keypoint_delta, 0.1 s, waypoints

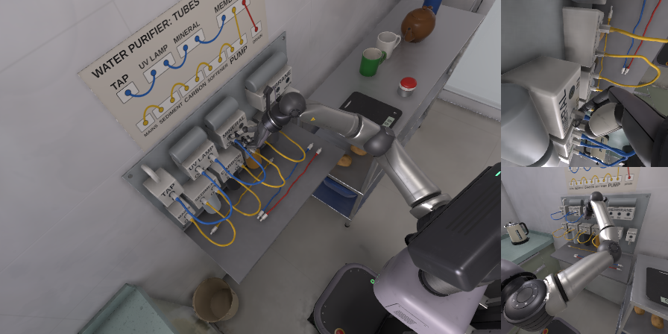R -146 646 493, -99 -2 -13, -1 99 -11, 3, tips 11 29 103, 13 51 106, 5 37 57, -8 35 50. Base. Camera 1786, -13 85 51, 99 15 0

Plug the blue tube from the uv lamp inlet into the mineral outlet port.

R580500500500489501500511499t502493501i499507500m500500505r500499506 B500500500
